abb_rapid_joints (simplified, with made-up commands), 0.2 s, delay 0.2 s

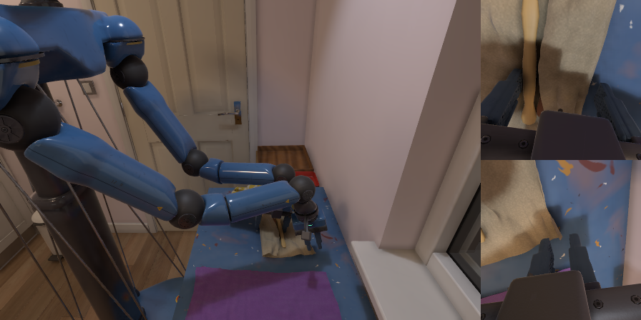R joints -19 36 57 -5 -81 -70, 665 -30 868, 24 0 -97, 97 0 24, 22. L joints -16 26 71 3 -106 -72, 535 76 843, -17 -1 -99, -98 -3 17, 90. Torso joints 708. Base. Camera 494 -612 1504, -7 87 -48, 100 6 -5
T_ROB_R: MoveAbsJ [-19.3,36.2,57.4,-4.6,-80.6,-70.5], v10, fine, tool0;
T_ROB_R: g_MoveTo 22.4;
T_ROB_L: MoveAbsJ [-15.7,26.0,70.7,3.2,-106.0,-72.1], v10, fine, tool0;
T_ROB_L: g_MoveTo 90.2;
Set_torso [708.4];
Set_base [0.0,0.0,0.0];

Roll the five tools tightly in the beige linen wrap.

T_ROB_L: MoveAbsJ [-17.0,21.0,78.2,0.9,-102.3,-71.2], v150, fine, tool0;
Set_base [0.1,0.0,0.0];
